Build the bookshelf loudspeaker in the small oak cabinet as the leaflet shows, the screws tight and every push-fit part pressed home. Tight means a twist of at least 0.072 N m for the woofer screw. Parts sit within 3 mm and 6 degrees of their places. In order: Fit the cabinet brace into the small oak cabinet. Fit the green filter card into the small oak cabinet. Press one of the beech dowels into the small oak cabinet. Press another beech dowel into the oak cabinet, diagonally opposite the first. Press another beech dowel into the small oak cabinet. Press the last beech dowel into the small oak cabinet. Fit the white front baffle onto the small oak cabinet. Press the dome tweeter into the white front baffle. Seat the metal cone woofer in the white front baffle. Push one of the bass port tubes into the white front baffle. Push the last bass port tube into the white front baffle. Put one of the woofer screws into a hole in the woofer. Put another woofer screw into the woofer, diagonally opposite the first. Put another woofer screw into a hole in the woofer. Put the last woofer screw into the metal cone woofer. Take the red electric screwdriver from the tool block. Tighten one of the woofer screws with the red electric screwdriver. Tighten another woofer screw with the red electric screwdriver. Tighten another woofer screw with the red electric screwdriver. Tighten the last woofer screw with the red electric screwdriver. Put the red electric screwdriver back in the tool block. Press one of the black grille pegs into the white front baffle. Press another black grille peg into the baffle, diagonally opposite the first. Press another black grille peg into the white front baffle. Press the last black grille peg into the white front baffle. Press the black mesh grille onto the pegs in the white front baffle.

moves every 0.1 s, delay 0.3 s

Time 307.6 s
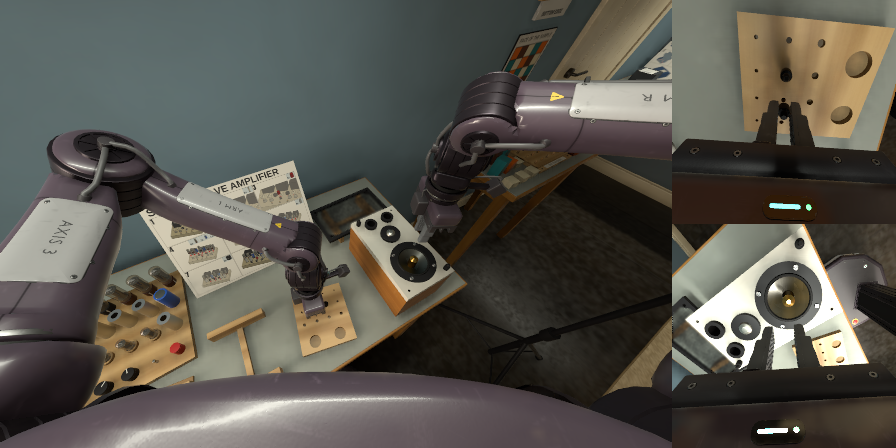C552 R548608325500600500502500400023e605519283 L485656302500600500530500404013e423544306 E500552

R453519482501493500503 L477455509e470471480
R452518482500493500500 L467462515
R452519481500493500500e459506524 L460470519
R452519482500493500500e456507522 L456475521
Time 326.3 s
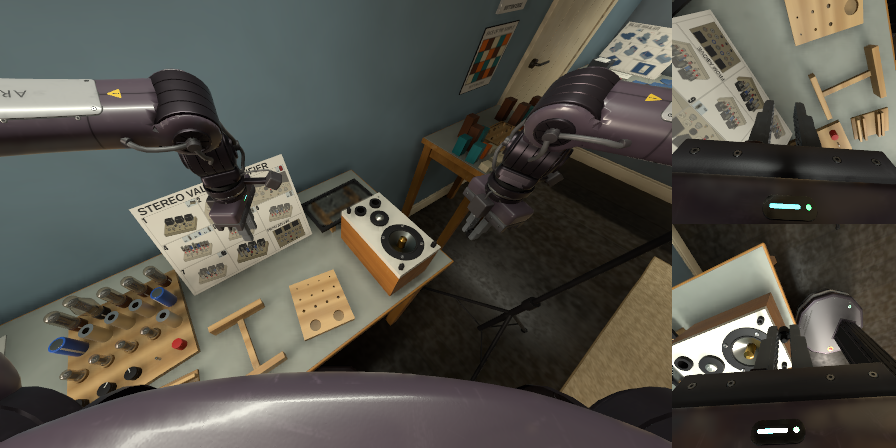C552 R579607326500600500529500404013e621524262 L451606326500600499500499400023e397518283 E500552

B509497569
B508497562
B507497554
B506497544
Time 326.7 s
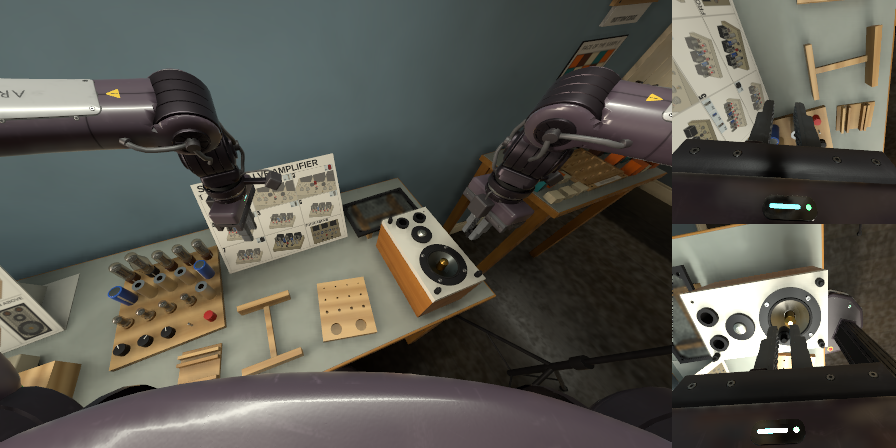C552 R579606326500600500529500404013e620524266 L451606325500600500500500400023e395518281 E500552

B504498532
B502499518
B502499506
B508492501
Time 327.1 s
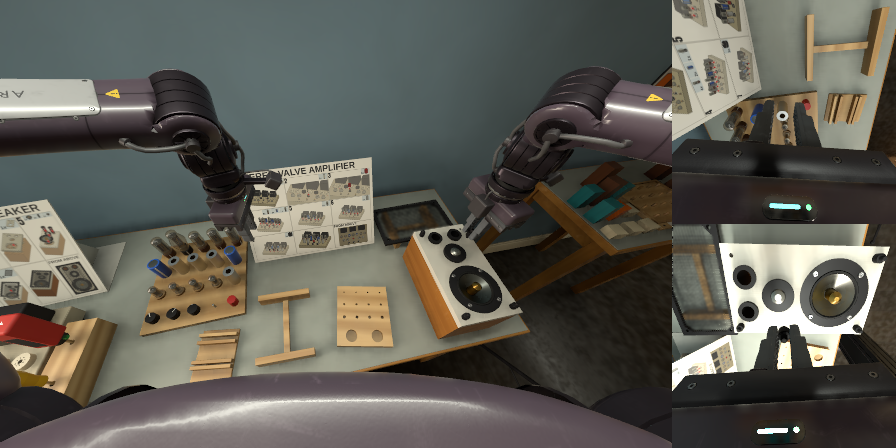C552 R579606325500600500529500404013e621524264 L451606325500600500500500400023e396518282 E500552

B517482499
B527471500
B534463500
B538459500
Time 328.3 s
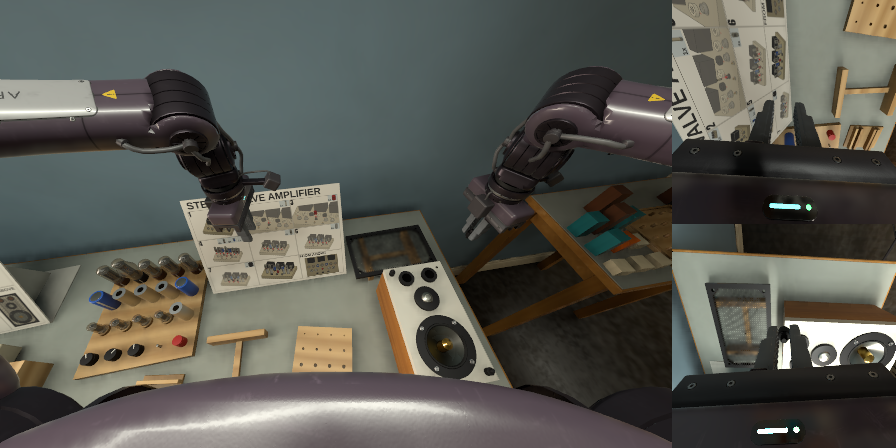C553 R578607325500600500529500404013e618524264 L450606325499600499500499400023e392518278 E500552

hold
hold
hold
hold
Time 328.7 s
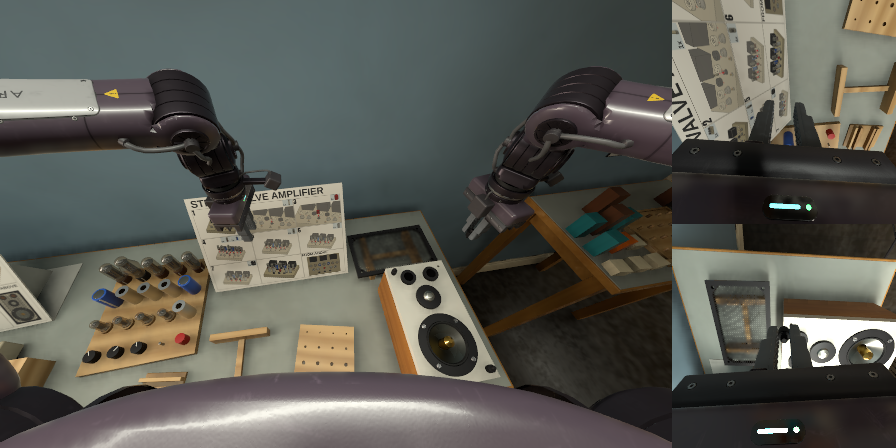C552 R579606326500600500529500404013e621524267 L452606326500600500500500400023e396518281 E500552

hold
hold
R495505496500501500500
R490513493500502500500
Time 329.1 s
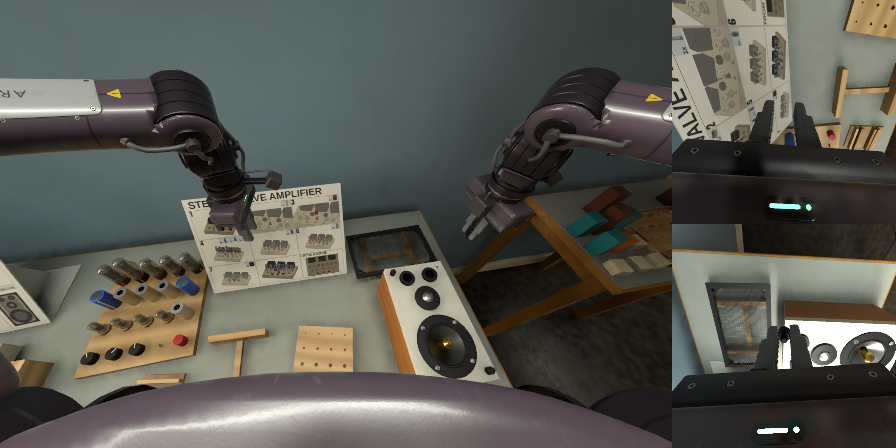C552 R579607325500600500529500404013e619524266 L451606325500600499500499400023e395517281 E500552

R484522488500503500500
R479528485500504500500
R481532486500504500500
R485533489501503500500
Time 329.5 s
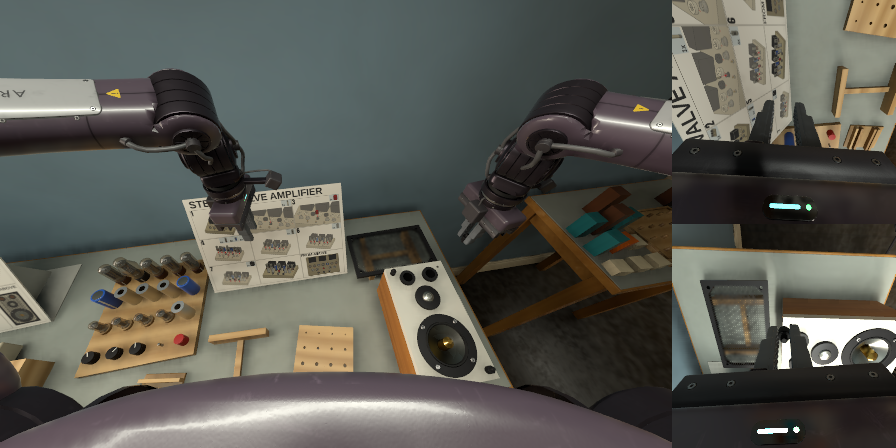C552 R576610324500600500527500404013e620525267 L451606326500600500500500400023e395518281 E500552

R492527493501502500500
R497518496
R499509498
hold
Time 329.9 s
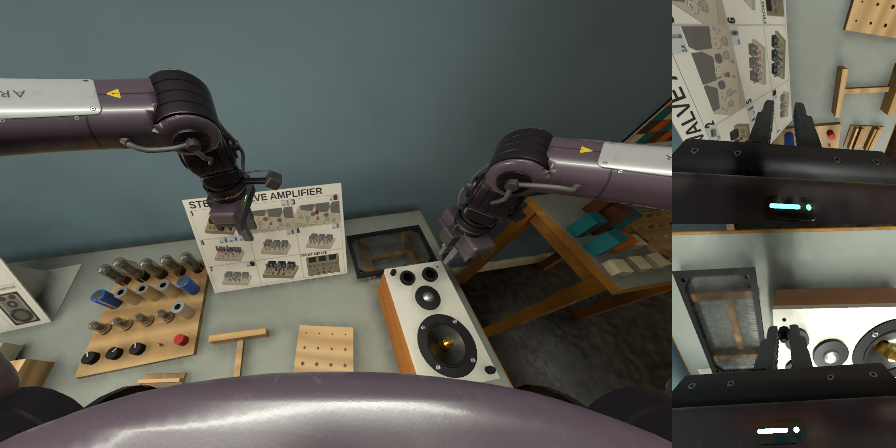C552 R569625319501600500522500403013e619529271 L451606326500600500500500400023e395518281 E500552

hold
hold
R500502500
R500505500499500501500
R500505500
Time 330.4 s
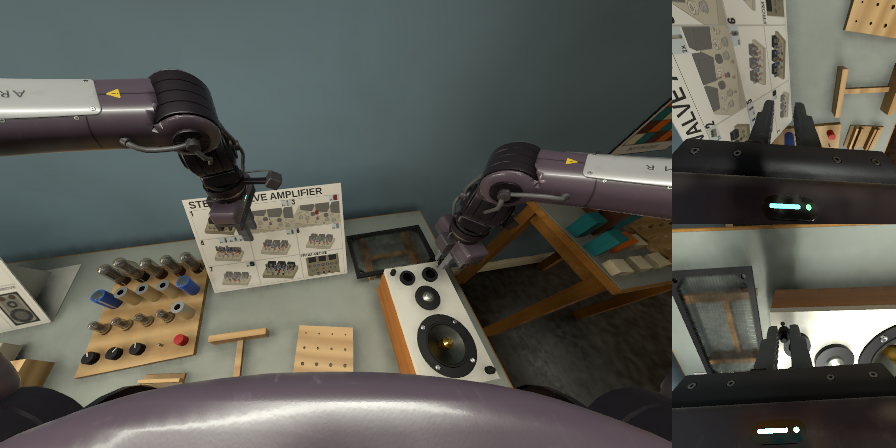C552 R568628318500600500522500402013e619531273 L451606326500600500500500400023e395518281 E500552

R500504500e500506503
R500505499e501509503
R500505498e500507503
R499506499e499505504
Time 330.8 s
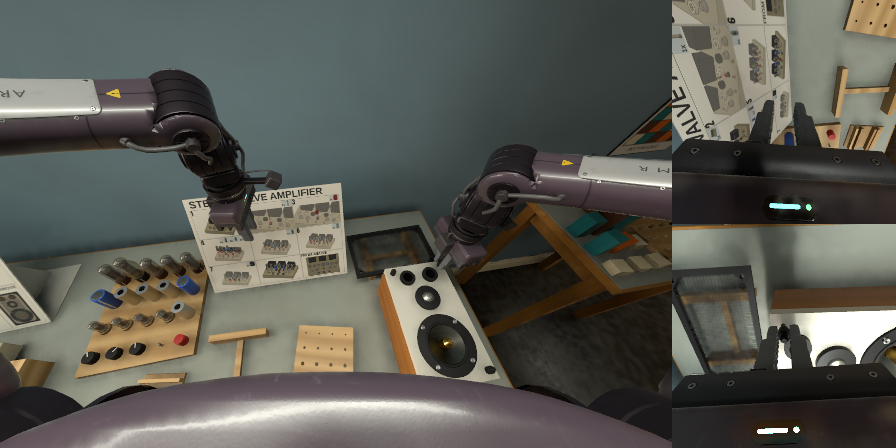C552 R568630319499600499522499402013e618531273 L451606326500600500500500400023e395518281 E500552

R499509499
R499511499
R499512499
hold
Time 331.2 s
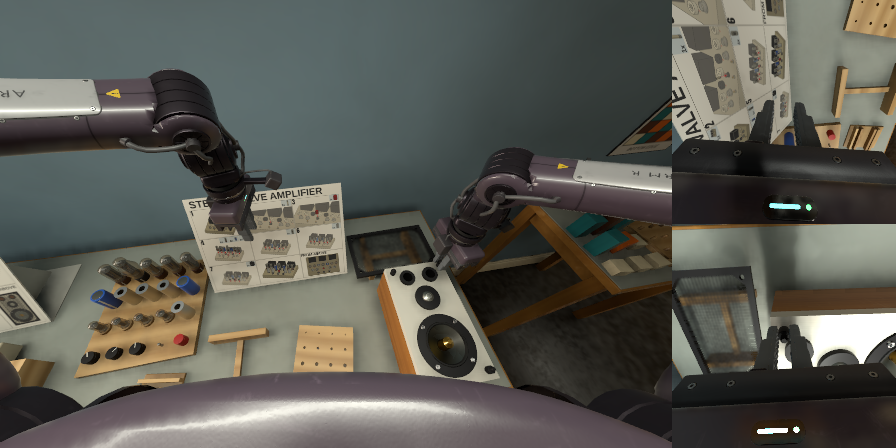C552 R568632319500600499522499402013e619534274 L451606326500600500500500400023e395518281 E500552

R500509499
hold
hold
R500503499
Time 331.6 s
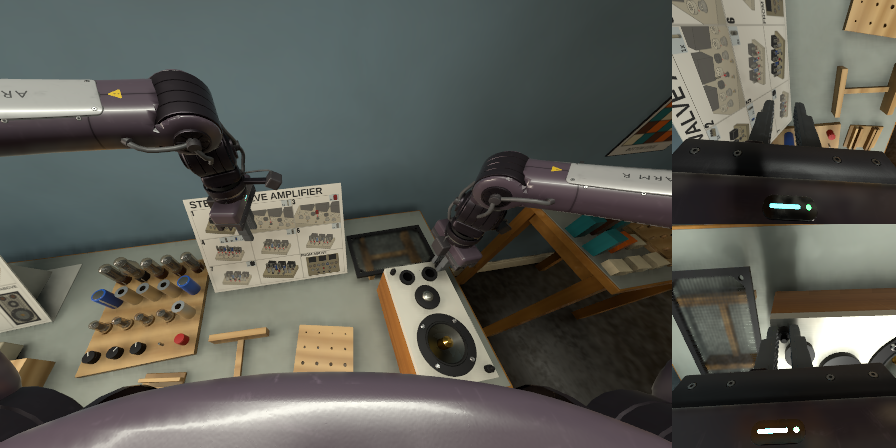C552 R568634320500600500522500402013e619535275 L451606326500600500500500400023e396518282 E500552

R500498499
R500497499
hold
hold
hold
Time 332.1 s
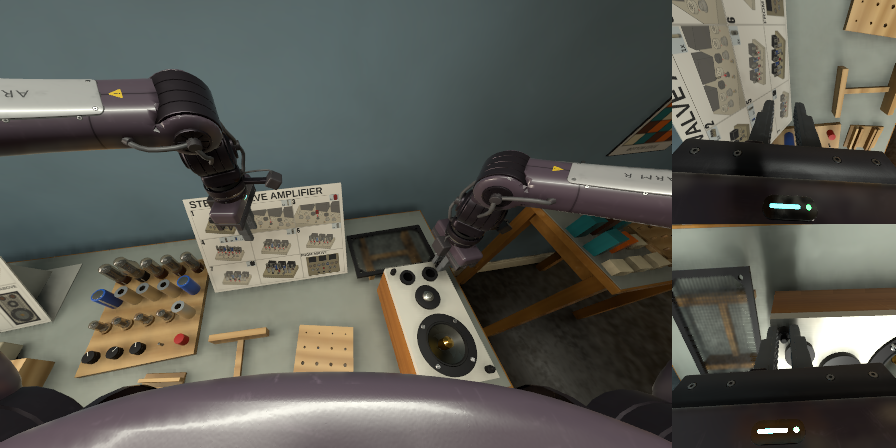C552 R568633319500600499522499402013e619535274 L451606326500600499500499400023e395518281 E500552

R500499498
hold
hold
hold
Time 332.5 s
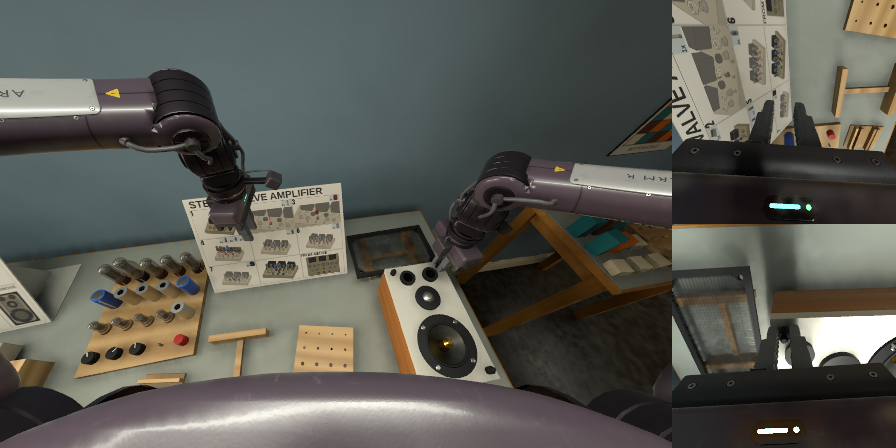C552 R568633319499600499522499402013e619535274 L451606325500600500500500400023e395518281 E500552

R500499499
hold
hold
hold
R500499499500500500510
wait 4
R499494499 L505502499
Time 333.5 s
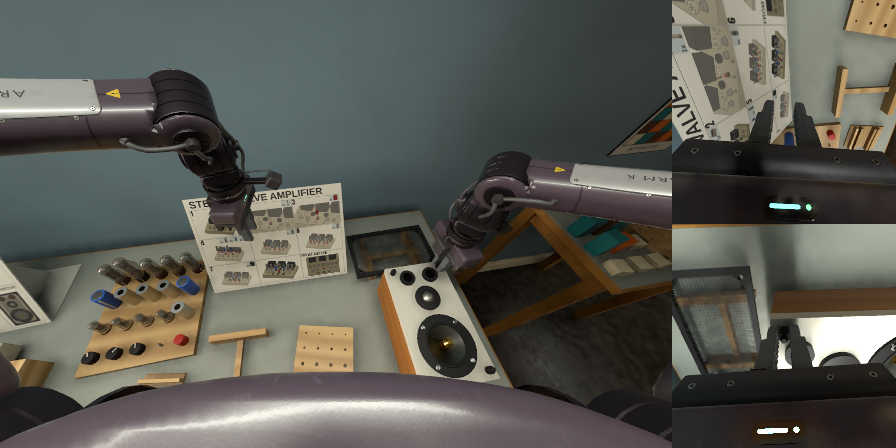C552 R568633319499600499522499402013e619535274 L451606326500600500500500400023e395518281 E500552

R500486499 L513507500500499500495
R501478501 L524513501500498500500
R504471504500501499504 L535518502500497500492
R510478516 L542521503500496500500
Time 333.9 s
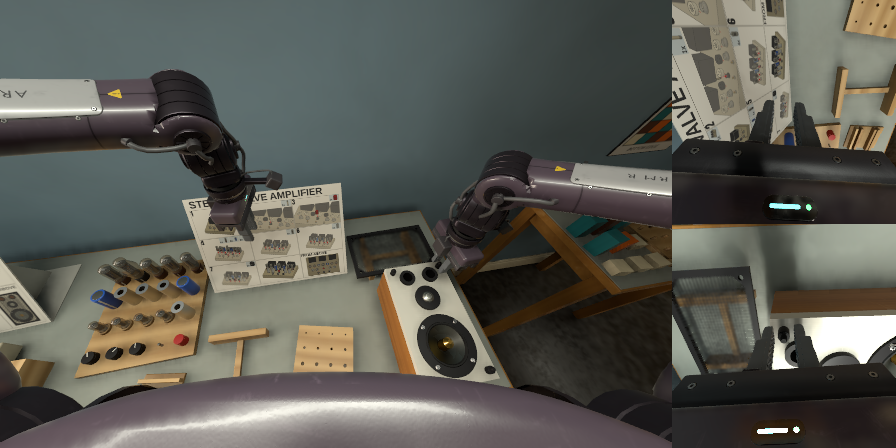C552 R568632319499600499522499402023e619535274 L452607326500600500500500400023e396518281 E500552

R518496530500501500507 L546523504501495500497e538508529
R522508539 L546524504501495500500e540510527
R523510541500500500503 L546524504500496499500e542514525
R523510540 L546524503500496499500e542516522
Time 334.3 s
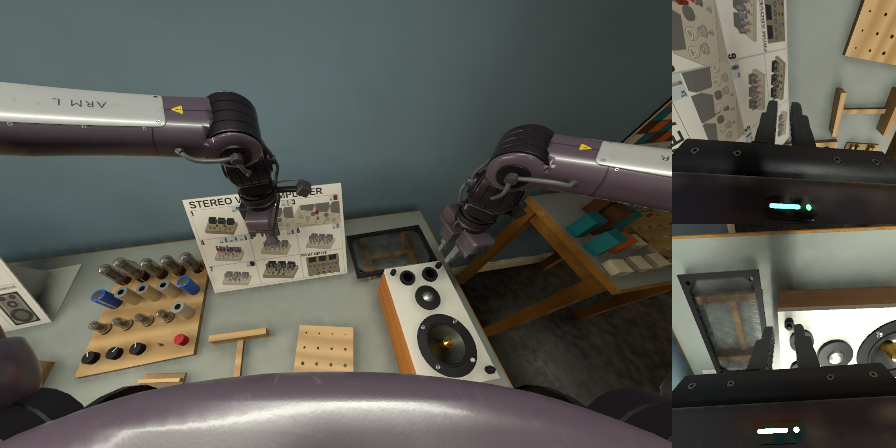C552 R571622323500600500521500402025e620532272 L466614327499600499504499400015e406520292 E500552

R522511539501501500503 L545524503501496499496e543518519
R520516535 L544523502501496499500e543519515
R517524529e483518524 L543524503500496500500
R512531522e485522521 L539528503500496500500
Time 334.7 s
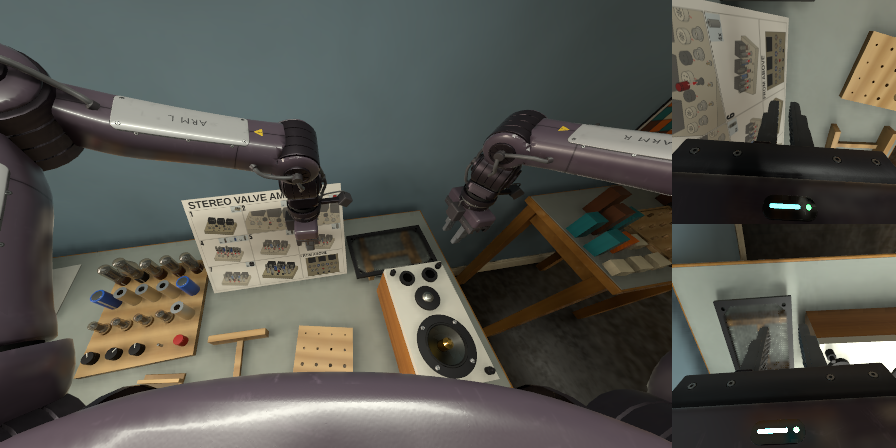C552 R581627340499600499521499402033e614532279 L487625329499600499511499401012e424525302 E500552

R507535513e489526516 L529533502501497499500
R502531505e492523511 L516531500
R499522500e496517506 L506523499
R498511498501501499500e497510504 L500513499
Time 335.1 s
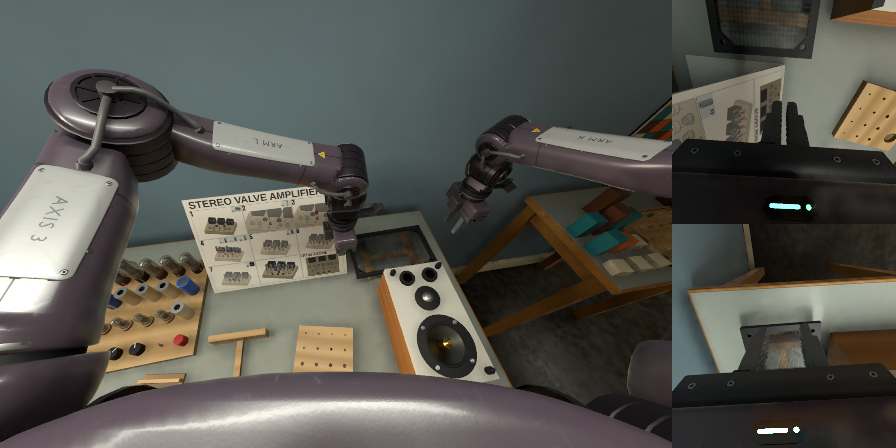C552 R588637354499600499520499402036e608538288 L506637331499600499517499402005e444534308 E500552

R499504498 L498505499
R499500499500500500500
L499499499
hold
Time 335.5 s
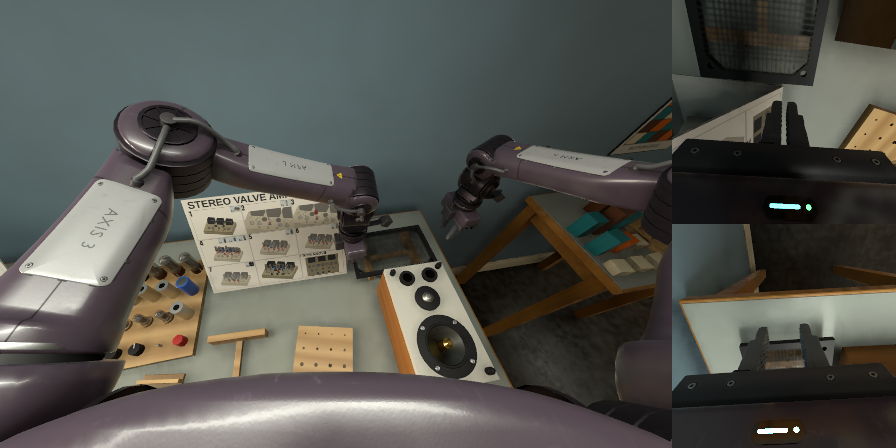C552 R589648355500600499519500402036e606545290 L511648331500600500519500402005e449541308 E500552

R499505498 L499504498
R499513498 L499511497
R499521498 L499518497
R500525499 L499522497
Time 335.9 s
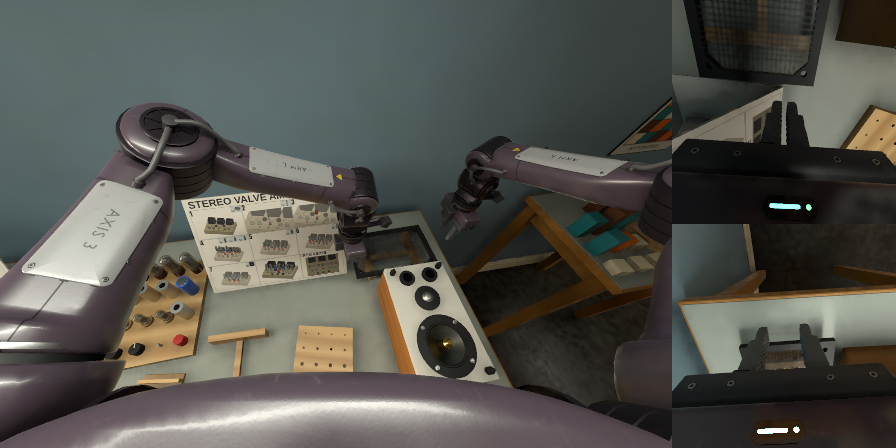C552 R589648356500600499519499402036e606545291 L511648331500600500518500402005e449541309 E500552

R499524499 L500522497
R498519499 L501519498
R499511498 L502512499
R499503498 L504506500
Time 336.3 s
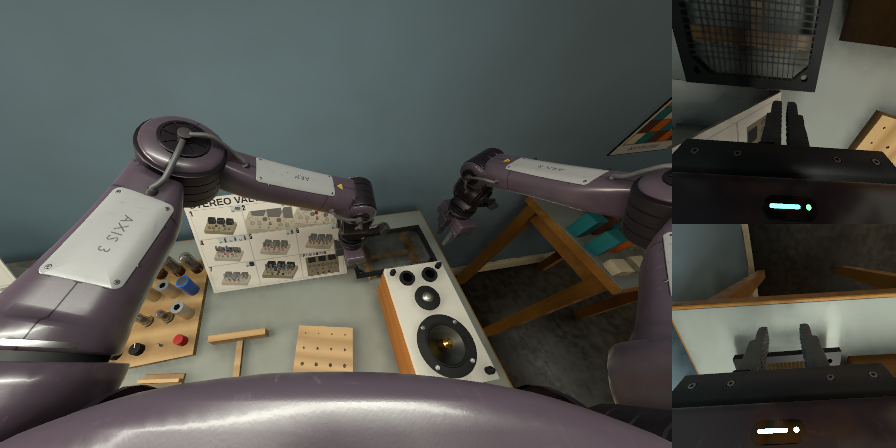C552 R589657356500600499519499402036e604550292 L511655330500600500519500402005e451546309 E500552

L506502500
L508501500
L510500501500500500500
L510499501
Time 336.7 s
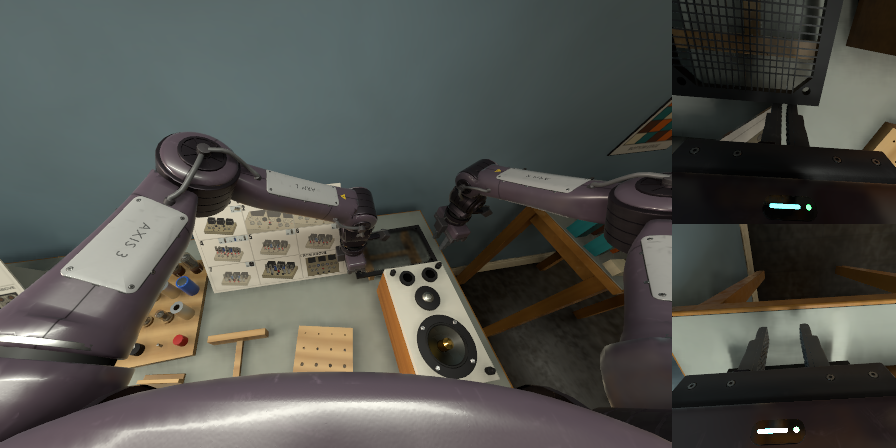C552 R589663356500600499519499402036e603553293 L512662330500600500519500402005e453551309 E500552

L509499501
L508499501
L505499500
L502499499
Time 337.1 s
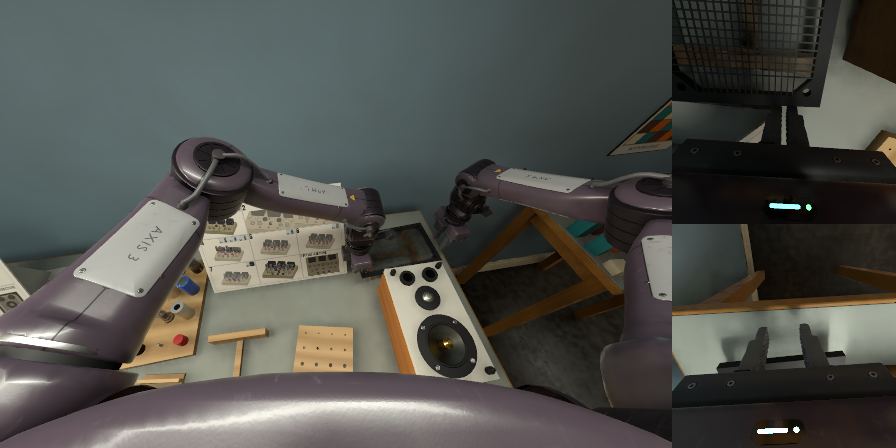C552 R589663356500600499519500402036e603553293 L516662331500600500519500402005e458552308 E500552

L499499498
L496500498
L495500499
hold
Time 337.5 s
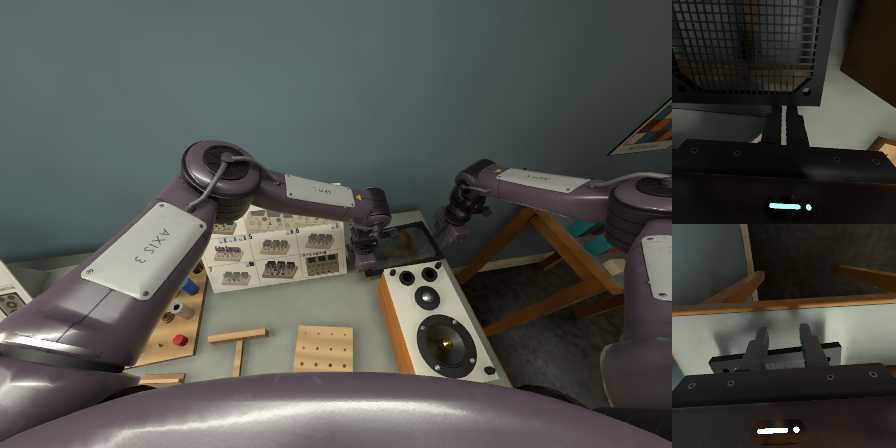C552 R589663356500600499519499402036e603553293 L519662332500600500519500402005e460553308 E500552

hold
R499500499 L498499499500500500531
R498502502498499501500 L497498503499499501500
R495503504497497502500 L497498508498498501500
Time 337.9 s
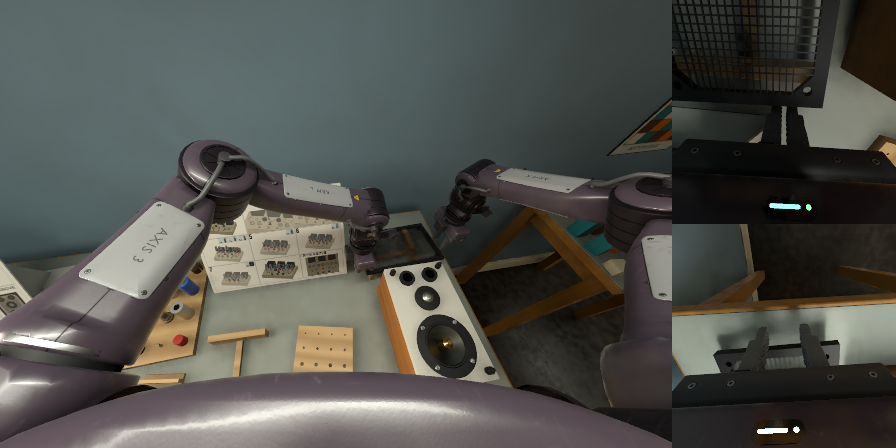C552 R589663356500600499519499402036e603553293 L518662331500600500518500402005e459553308 E500552

R496501503498498502500 L497498511497498501500
R498500500 L496498512497498502500
L496497511498498502500
R499499499500500500500 L497497510498498501500
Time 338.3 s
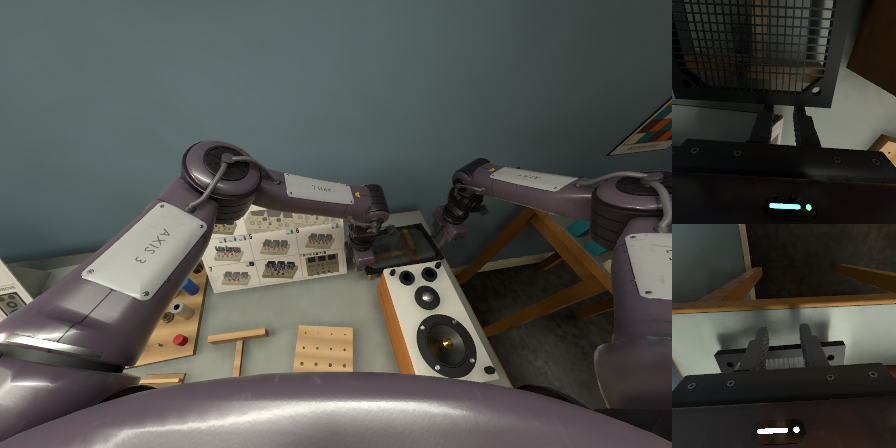C552 R588664357497600496522497402036e600555296 L517662335498600497521497402036e461553307 E500552

R497501502498498501500 L497498509498498501500
R493503504496497502500 L499498508498498501500
R492502502497498501500 L502499505
R493499499 L503499501
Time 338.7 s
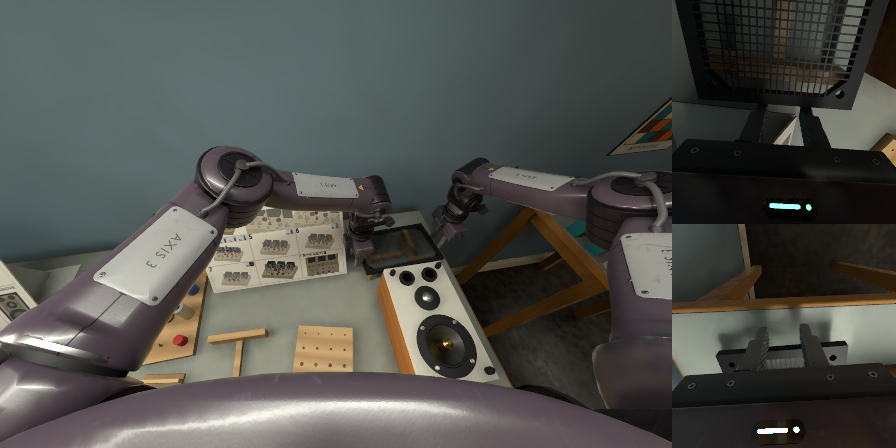C552 R588664358497600496522496402036e599555296 L516661340496600493524494403036e464554307 E500552

R493498496 L504499499
R491498496 L506499499
hold
R490498497499499502500
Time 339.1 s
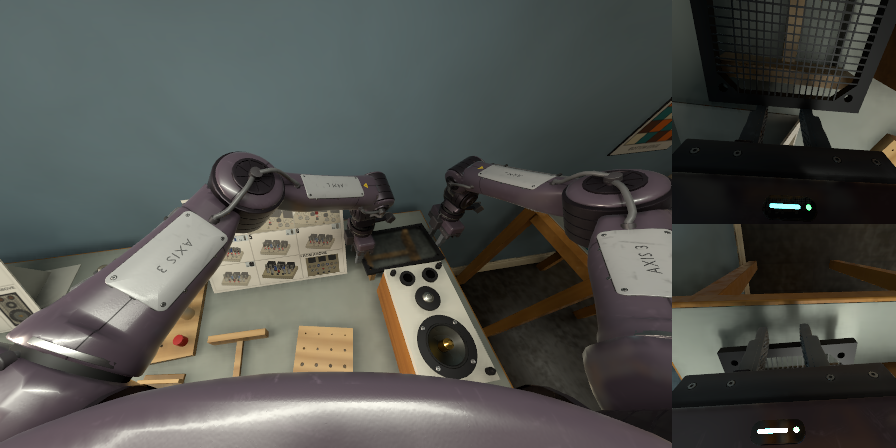C552 R586665359496600492524493403036e595557299 L517661341495600492525493403036e468556305 E500552

R490496497 L506496499
R490492497 L506493499
R491487497501499501500 L506490500502500498500
R492484497502499500500 L507488499503500497500
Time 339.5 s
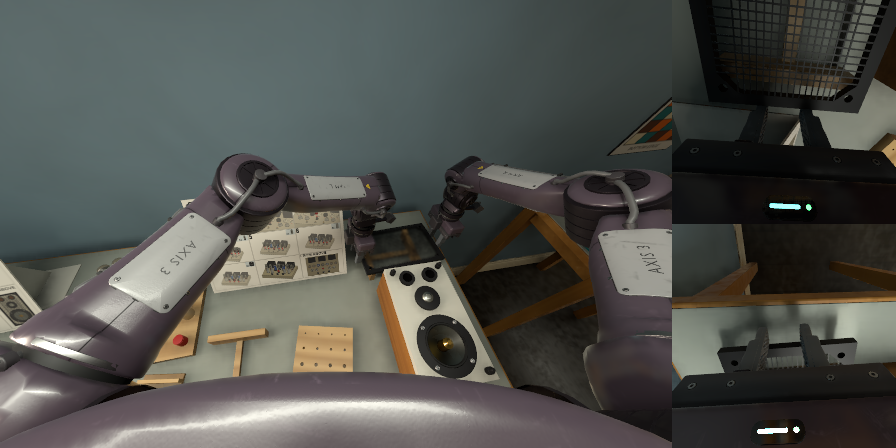C552 R586665359497600492524493403036e595557299 L517661342494599491525493403036e469556305 E500552

R492481497503499500500 L508487499504499496500
R493479498504499500500 L508486500505499495500
R493480498503499500500 L509487501505500495500
R493483499503499500500 L509488501504500496500
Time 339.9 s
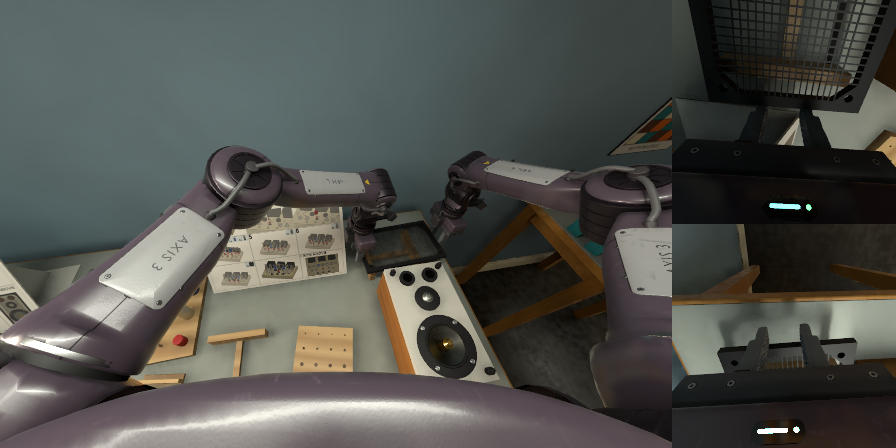C552 R587660359499600495524495403036e597554297 L517657341495600494524495403036e467553305 E500552

R492489499 L508492500
hold
hold
hold
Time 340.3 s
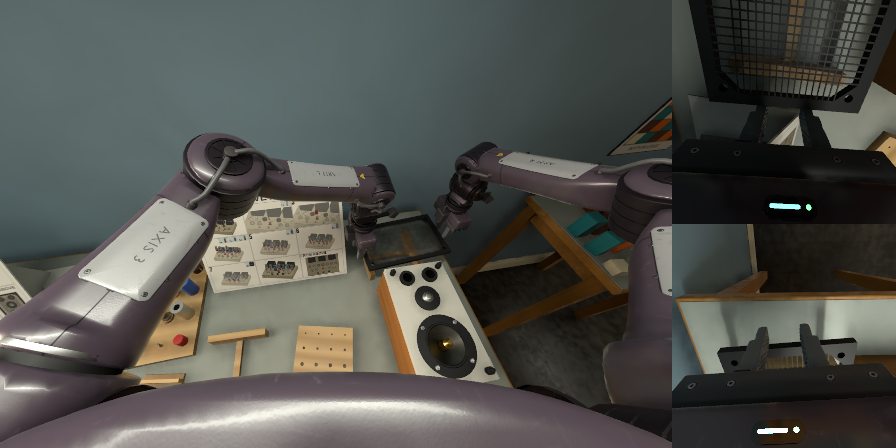C552 R588653359502600500524500403036e602549294 L518653342498600499524500403036e462550307 E500552

R490491497 L507490500
R490483497 L508481499
R490473497 L508472500
R489466497 L508465499
R488458497 L509457500
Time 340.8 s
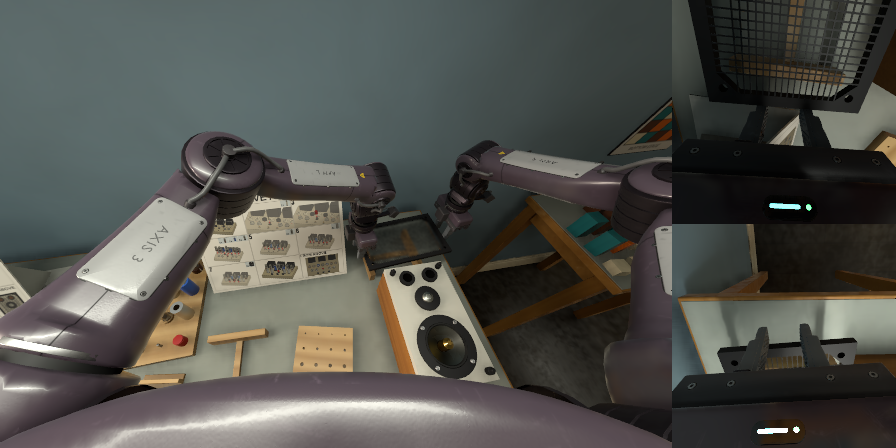C552 R588652359502600500524499403036e602548293 L518652342497600499524500403036e462549307 E500552

R488454497 L509452500
R487452497 L510450500
R487451496e496476498 L510450500e503469492
R484451493499501503500e494470496 L508450501501501496500e503467491
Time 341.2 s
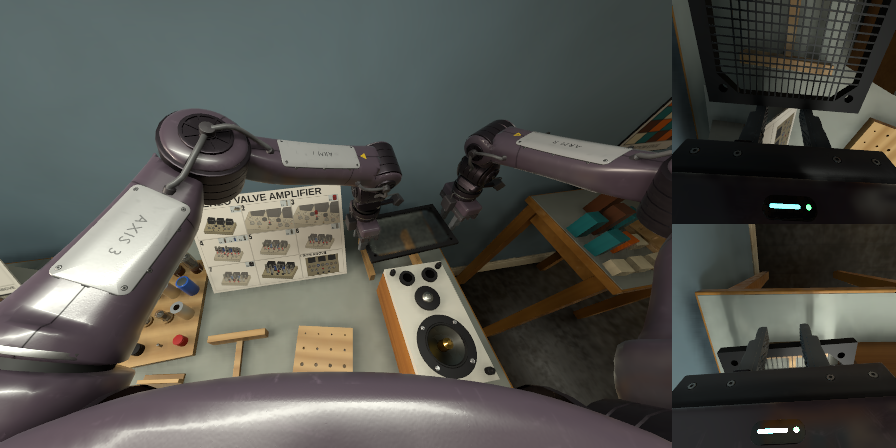C552 R588635359502600500523500403036e605540290 L518636342497600499524500403036e459538307 E500552

R480452488499503503500e495470494 L503451501501504496500e500466489
R473456478500508503500e498471488 L495455502501509496500e494468489
R466460468500513503500e502471483 L486459504501514497500
R457469459499518503500e503475482 L480469504500519496500
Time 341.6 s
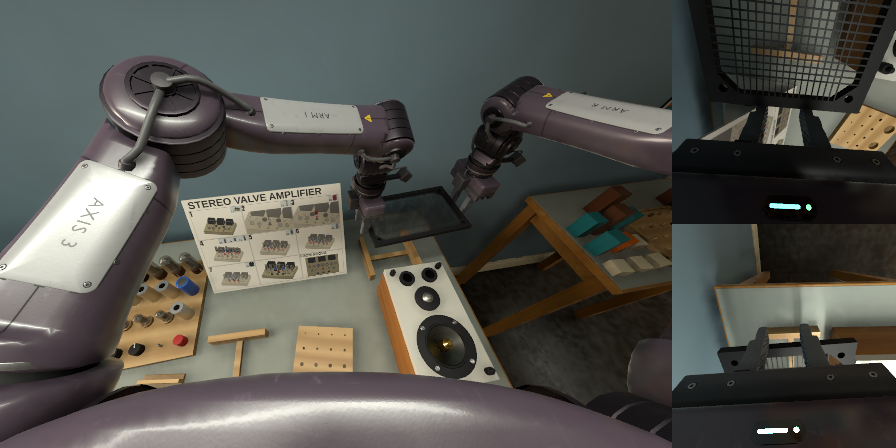C552 R587618358502600500522500402036e605531288 L517618342497600499523500403036e458528304 E500552

R451478452499521503500e505481482 L476478505500523496500
R445487449500523503500e504486484 L476487505500525496500
R441493448500525503500e501491491 L477493504500526497500
R438496449501525503500e497493498 L480497503500526497500e483498498
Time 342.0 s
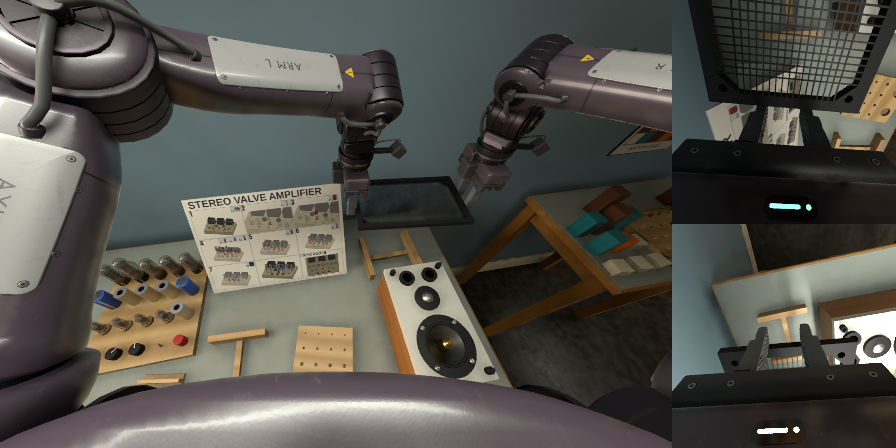C552 R577602344502600500497500400036e608517277 L505602345497600500498500400036e447513299 E500552

R438496453501524503500e490488502 L484498501499526497500
R441497459501522504500e486488507 L488499498499524497500
R447497467501519504500e485491511 L492498495499520497500
R458497477501514504500 L498499493498515497500
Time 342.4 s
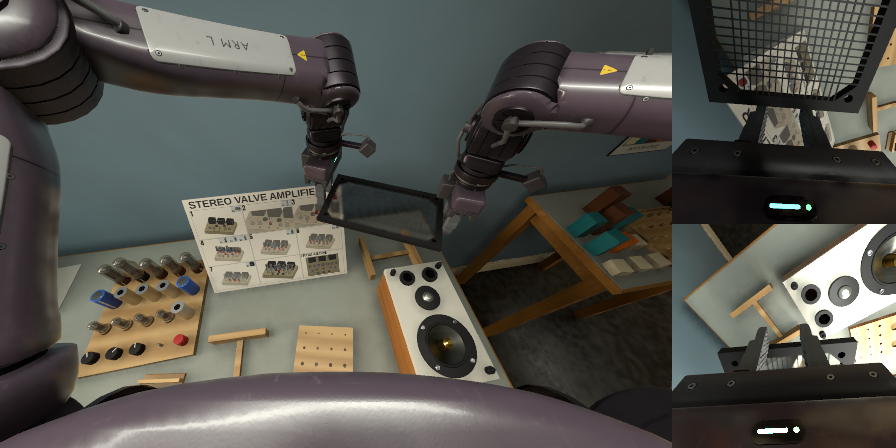C552 R559600324503600499464501407036e609514274 L492599349497600501465500406036e440510298 E500552

R469496488502509503500 L503500493498510497500
R480496497 L507500492
L509499491498502498500
R490497505502500504500
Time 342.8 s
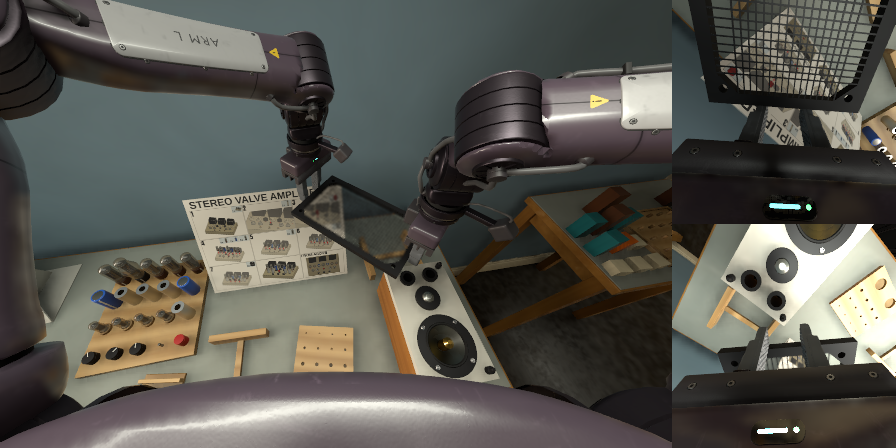C552 R541600307503600498439500421036e604510277 L484599351498600501439499420036e436508296 E500552

R491497505 L510499491
hold
hold
B499501499
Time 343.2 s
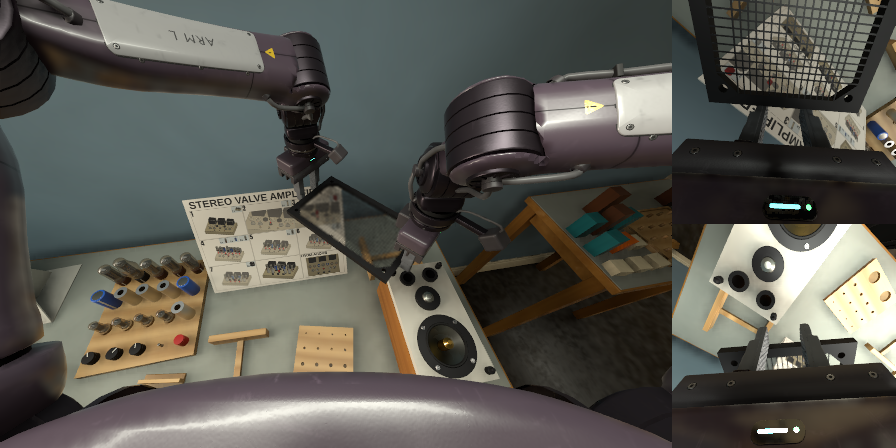C552 R538600305502600498436500423036e603510278 L483599351497600501436499423036e435508295 E500552

B493508492
B484520482
B474531472
B468538465
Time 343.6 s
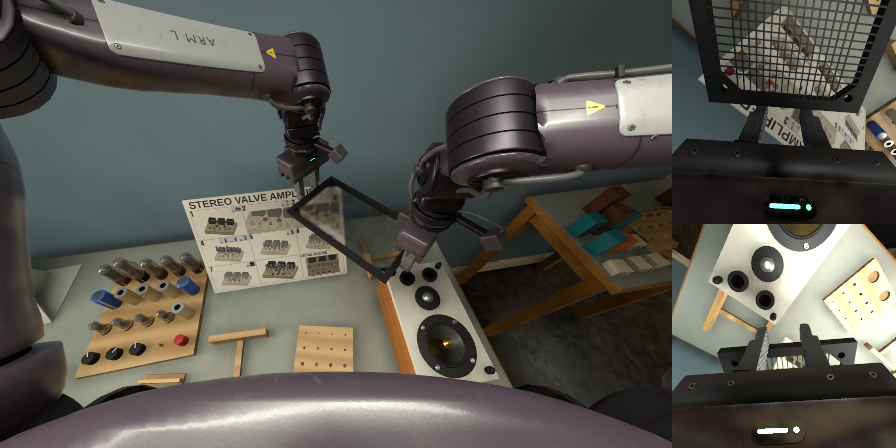C552 R538600305502600498436499423036e603510278 L483599351497600501436499423036e435508295 E500552

B465542462
B466542462
B470537466
B478528474
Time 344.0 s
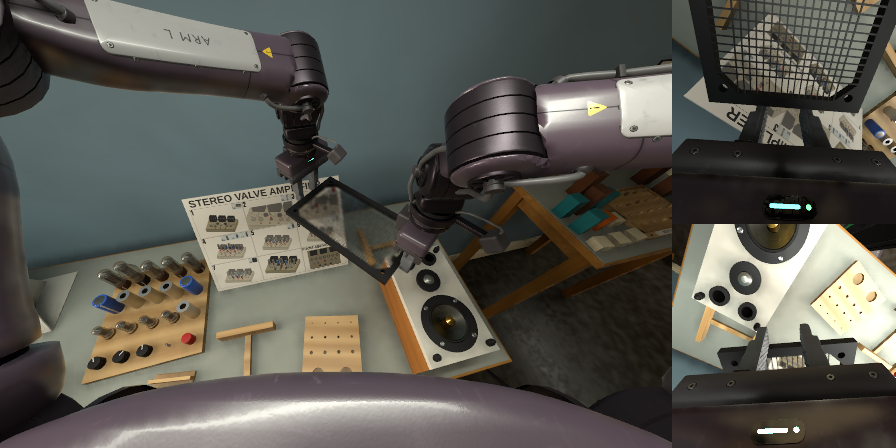C553 R537600304502600498436499423036e601510277 L482599350497600501436499423036e433507294 E500552

B487516485
B496505493
B501499489
B501498476
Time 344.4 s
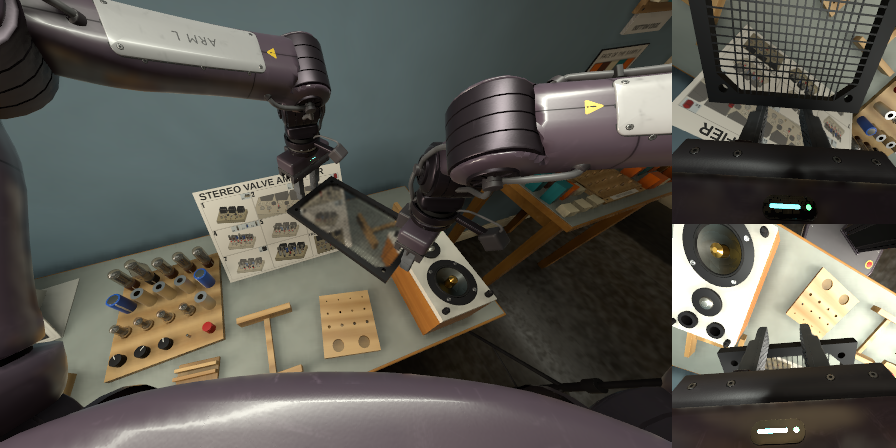C552 R539600306502600498436500423036e604510279 L484599352498600501436499423036e437508297 E500552

B500499461
B500500449
B499501439
L509499490499501497500 B499501432
